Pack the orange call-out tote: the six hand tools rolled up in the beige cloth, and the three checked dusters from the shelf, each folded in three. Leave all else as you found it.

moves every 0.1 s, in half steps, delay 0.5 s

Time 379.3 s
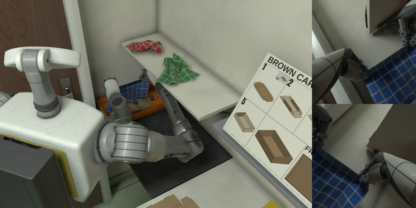C540 R480734586454561565465420549000t517543636i526556636m506554635r489552632e530727456 L441734563472566569525575439000t517457635i525445636m506448635r489449631e385751483

Rt503521493 Lt502482494
Rt503521493 Lt502482494
Rt503521493 Lt502482494
Rt503521493 Lt502482494
Rt503521493 Lt502482493
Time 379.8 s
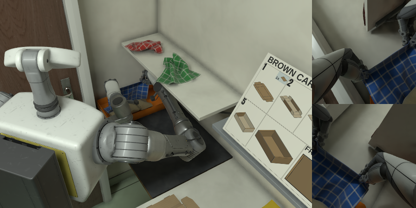C540 R481737585456564563463423552000t517543636i526556636m506554635r489552632e532726456 L441736562473569567526572436000t517457635i525446636m506448635r489449631e386752482

Rt503521493 Lt502482493
Rt503521493 Lt502482493
Rt503521493 Lt502482494
Rt503521493 Lt502482494
Rt503521493 Lt502482494
Rt503521493 Lt502482494
Rt503521493 Lt502482494
Rt503521493 Lt502482494
Rt503521493 Lt502482493
Rt503521493 Lt502482493
Rt503521493 Lt502482493
Rt503521493 Lt502482494
Rt503521493 Lt502482494
Rt503521493 Lt502482494
Rt503521493 Lt502482494
Rt503521493 Lt502482494
Rt503521493 Lt502482494
Rt503521493 Lt502482493
Rt503521493 Lt502482493
Rt503521493 Lt502482493
Rt503521493 Lt502482494
Rt503521493 Lt502482494
Rt503521493 Lt502482494
Rt503521493 Lt502482494
Rt503521493 Lt502482494
Rt503521493 Lt502482494
Rt503521493 Lt502482493
Rt503521493 Lt502482493
Rt503521493 Lt502482493
Rt503521493 Lt502482494
Rt503521493 Lt502482494
Rt503521493 Lt502482494
Rt503521493 Lt502482494
Rt503521493 Lt502482494
Rt503521493 Lt502482494
Rt503521493 Lt502482493
Rt503521493 Lt502482493
Rt503521493 Lt502482493
Rt503521493 Lt502482494
Rt503521493 Lt502482494
Rt503521493 Lt502482494
Rt503521493 Lt502482494
Rt503521493 Lt502482494
Rt503521493 Lt502482494
